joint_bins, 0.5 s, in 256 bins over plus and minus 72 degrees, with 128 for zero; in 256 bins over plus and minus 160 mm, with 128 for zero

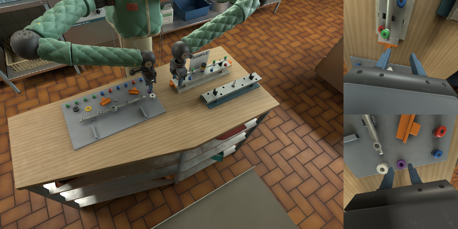R joints 97 39 -109 125 86 -75 -13, 596 -77 57, 0 0 -100, -99 -16 0, 38. L joints 106 37 -112 119 95 -73 -2, 651 79 115, 0 0 -100, 99 15 0, 52. Torso joints 629. Base. Camera 1357 -246 938, -50 22 -84, 33 94 5

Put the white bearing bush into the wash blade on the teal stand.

124 127 126 127 124 130 128 89 128 128 128 128 128 128 128 120 128 128 128 128
